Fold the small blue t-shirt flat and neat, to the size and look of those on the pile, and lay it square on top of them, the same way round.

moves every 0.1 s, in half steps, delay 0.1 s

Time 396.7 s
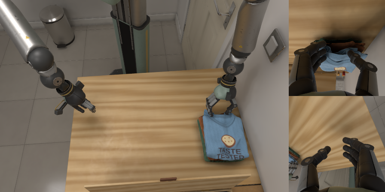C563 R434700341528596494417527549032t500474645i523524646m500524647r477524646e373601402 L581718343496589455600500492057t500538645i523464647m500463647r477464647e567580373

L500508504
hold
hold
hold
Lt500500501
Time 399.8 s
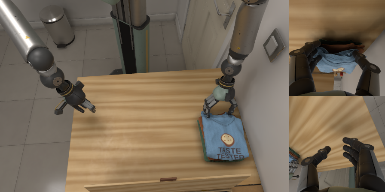C563 R434700341528596494417528549032t500474645i523524646m500524647r477524646e373601402 L581719343499589454600500497094t500551645i523450647m500440646r477450647e567581373

L499476508t500499500
L501464509502496501500m500502500
L498458510504492501500t500501500
L495458507504488500500t500506500i500496500m500502500r500496500
L493462506506486500500
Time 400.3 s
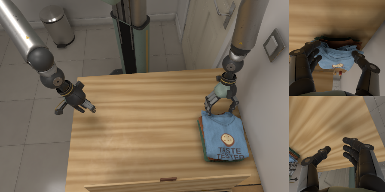C563 R434700341528596494417528549032t500474645i523524646m500524647r477524646e373601402 L580712344500590456600500501088t500550645i523450647m500445647r477450647e565571374

L493464506509484506500m500501500
L493464506508482507500
L496468505505478509500
L497474503504476510500
L499480504504474510500
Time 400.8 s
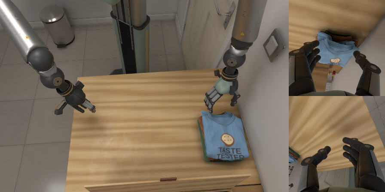C563 R434700341528596494417528549032t500474645i523524646m500524647r477524646e373601402 L579703345502592462598505519092t500555645i523446647m500446647r477446647e562561377

L501482503504472510500
L500484500502472512500
L498484499500472511500
L500488500502474512500
L500490500501474509500
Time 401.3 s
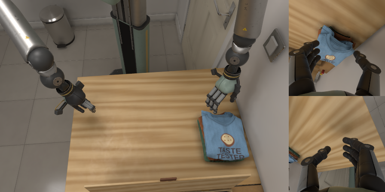C563 R434700341528596494417527549032t500474645i523524646m500524647r477524646e373601402 L579699345502594465589515544092t500556645i523446647m500446647r477446647e561557379

L501494498501476509500
L499496497500480506500
L498498499500488504500
hold
hold
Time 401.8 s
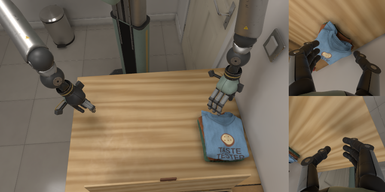C563 R434700341528596494417528549032t500474645i523524646m500524647r477524646e373601402 L579698344502594466579520558092t500556645i523446647m500446647r477446647e561556380

L500498504499492502500t500496500i500501500
L500498504500482506500t500493500i500504500m500504500r500504500
L499498502499474508500t500490500i500508500m500507500r500507500
L500500500498472510500t500490500i500510500m500510500r500510500
L500502500500470511500i500511500m500511500r500511500
